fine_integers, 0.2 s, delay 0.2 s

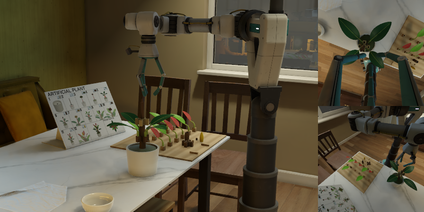R 459 -121 334, 0 3 -100, -68 -74 -2, 38, tips 0 -24 200, 22 13 200, -22 13 200. Base. Camera 656 1736 698, -13 -97 -22, -99 13 1
45920,-12132,33401,-29015,11303,217,3784,0,-2439,19989,2232,1316,19977,-2214,1294,19970,0,0,0

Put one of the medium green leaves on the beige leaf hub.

41079,-20371,31795,-26429,15878,466,1969,0,-1579,19970,1557,920,19963,-1545,840,19954,-2,13,0
